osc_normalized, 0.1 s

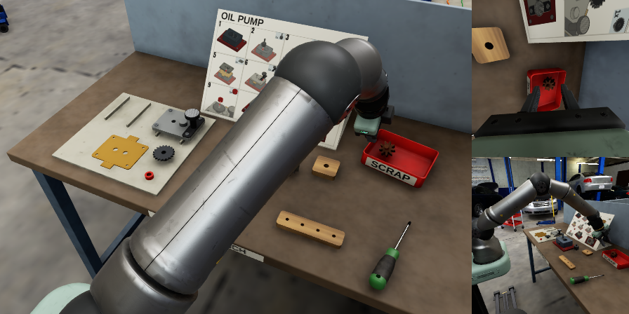R 753 -207 114, 49 -17 -86, 87 1 50, 42. Camera -47 -217 741, 64 31 -70, 43 -90 -1

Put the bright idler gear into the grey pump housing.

[-0.086, 0.126, 0.012, 0.049, 0.095, -0.026, 0.31]
